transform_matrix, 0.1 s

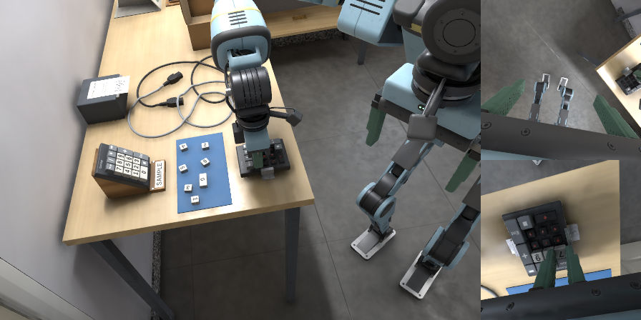R 455 -290 41, 0 0 -100, 58 82 0, 16. L 432 13 271, 0 0 -100, 0 -100 0, 110. Base. Camera 787 105 663, -37 -52 -77, -73 68 -10
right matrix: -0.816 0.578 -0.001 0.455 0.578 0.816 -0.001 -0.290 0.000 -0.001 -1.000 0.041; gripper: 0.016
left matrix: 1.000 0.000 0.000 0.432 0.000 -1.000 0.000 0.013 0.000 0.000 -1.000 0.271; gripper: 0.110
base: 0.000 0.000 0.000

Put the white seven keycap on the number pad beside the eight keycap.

right matrix: -0.816 0.578 0.000 0.455 0.578 0.816 -0.001 -0.290 0.000 -0.001 -1.000 0.041; gripper: 0.031
